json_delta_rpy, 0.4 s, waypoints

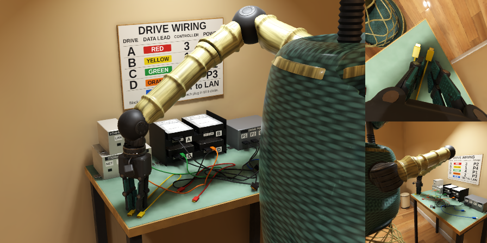R 551 232 21, -3 5 -100, 82 57 0, 20. Base. Camera -493 692 619, 82 -49 -30, -52 -85 -3

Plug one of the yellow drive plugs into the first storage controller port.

{"arm": {"position": {"x": 0.2, "y": 0.0, "z": -2.0}, "rotation": {"roll": 0.0, "pitch": 0.3, "yaw": 0.0}}}
